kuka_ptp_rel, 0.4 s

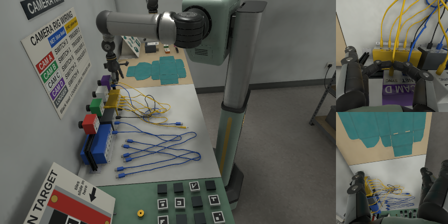R joints 124 45 -124 107 -75 20 -57, 515 -278 337, 0 1 -100, -91 -42 0, 126, tips 0 -76 145, 23 102 129, 0 74 147, -23 102 129. L joints 93 8 -118 64 -71 16 86, 604 95 165, -6 6 -100, -48 87 9, 0, tips 0 11 129, 23 -86 142, 0 -7 132, -23 -79 145. Torso joints 813. Base. Camera -209 936 791, 38 -69 -62, -90 -44 -5

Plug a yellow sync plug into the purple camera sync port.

R: PTP_REL {A1 0.08, A2 0.11, A3 0.02, A4 0.17, A5 -0.03, A6 -0.03, A7 0.06}
L: PTP_REL {A1 0.05, A2 0.44, A3 0.44, A4 1.45, A5 -0.08, A6 -0.68, A7 0.91}
L: GRIP(0.0)
L: SET_thumb({thumb_x 0.0, thumb_y 6.6, thumb_z 3.6})
L: SET_index({index_x 0.0, index_y 1.3, index_z 1.6})
L: SET_middle({middle_x 0.0, middle_y -10.4, middle_z 5.8})
